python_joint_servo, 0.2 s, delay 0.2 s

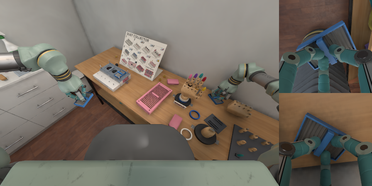R joints 76 62 -90 57 -115 90 137, 505 -577 31, 0 0 -100, 98 20 0, 20, tips 0 -18 147, 17 9 147, -16 9 147. L joints 120 61 -125 123 -109 90 14, 398 318 170, 0 0 -100, 97 -26 0, 6, tips 0 15 146, 6 -8 144, -6 -8 144. Torso joints 343. Base. Head 0 52. Camera 100 -1 591, 61 0 -79, 0 -100 0
right.servo_j([1.321, 1.074, -1.572, 0.993, -2.013, 1.566, 2.396])
right.gripper.move(0.020)
right.move_thumb(0.000, -0.018, 0.147)
right.move_index(0.017, 0.009, 0.147)
right.move_middle(-0.016, 0.009, 0.147)
left.servo_j([2.100, 1.072, -2.184, 2.140, -1.903, 1.579, 0.248])
left.gripper.move(0.006)
left.move_thumb(0.000, 0.015, 0.146)
left.move_index(0.006, -0.008, 0.144)
left.move_middle(-0.006, -0.008, 0.144)
torso.move(0.343)
base.move(0.000, 0.000, 0.000)
head.move(-0.001, 0.905)

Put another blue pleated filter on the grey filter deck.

right.servo_j([1.317, 1.069, -1.572, 0.987, -2.011, 1.563, 2.396])
right.gripper.move(0.000)
right.move_thumb(0.000, -0.005, 0.141)
right.move_index(0.002, 0.000, 0.138)
right.move_middle(0.000, -0.001, 0.138)
left.servo_j([2.099, 1.071, -2.184, 2.137, -1.902, 1.579, 0.247])
left.gripper.move(0.000)
left.move_thumb(0.000, -0.005, 0.135)
left.move_index(-0.009, 0.006, 0.132)
left.move_middle(0.009, 0.006, 0.132)
